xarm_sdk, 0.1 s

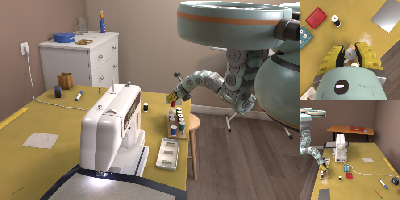R 666 -55 114, 66 9 -75, 13 -99 0, 25. Camera -242 750 639, 74 -54 -41, -57 -82 3
arm.set_servo_cartesian([666.3, -55.2, 114.2, -179.9, -41.4, 7.7])
arm.set_gripper_position(244)

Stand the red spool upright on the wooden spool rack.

arm.set_servo_cartesian([678.2, -53.6, 106.1, -180.1, -41.4, 7.7])
arm.set_gripper_position(187)
